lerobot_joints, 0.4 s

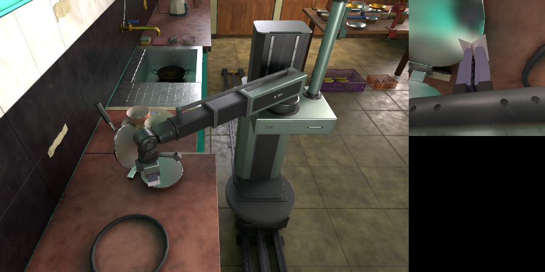R joints 56 127 127 1 -90 15, 414 -544 73, 1 0 -100, 95 32 1, 2. Torso joints 561. Base. Camera 1083 -351 840, -76 0 -65, 0 100 0
{"j1.pos": 56.4, "j2.pos": 127.1, "j3.pos": 127.1, "j4.pos": 0.5, "j5.pos": -89.8, "j6.pos": 15.0, "grip.pos": 2, "t1.pos": 561.0, "forward.pos": 0.0, "left.pos": 0.0, "turn_left.pos": 0.0}

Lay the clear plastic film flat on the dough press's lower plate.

{"j1.pos": 60.7, "j2.pos": 102.0, "j3.pos": 101.9, "j4.pos": 0.4, "j5.pos": -90.1, "j6.pos": 17.4, "grip.pos": 5, "t1.pos": 561.0, "forward.pos": 0.0, "left.pos": 0.0, "turn_left.pos": 0.0}
